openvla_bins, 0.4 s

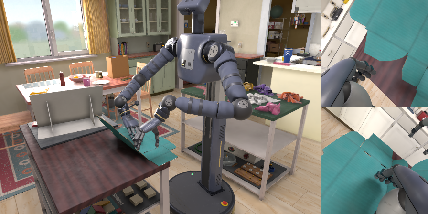R -147 174 1334, 6 95 31, 61 21 -76, 96, tips 15 -10 124, 21 103 125, 4 105 125, -13 105 122, -28 100 105. L -59 176 1073, 2 98 19, 98 -6 18, 73, tips 15 -5 124, 21 -92 126, 4 -93 125, -12 -93 122, -28 -93 108. Base. Camera 1468, -2 -94 -34

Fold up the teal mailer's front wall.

125 143 133 129 127 127 255 128 128 128 128 128 128 128 128 128 128 128 128 128 128 128 155 122 193 92 138 140 140 128 124 128 128 136 128 128 135 128 128 135 128 128 135 129 128 128 128
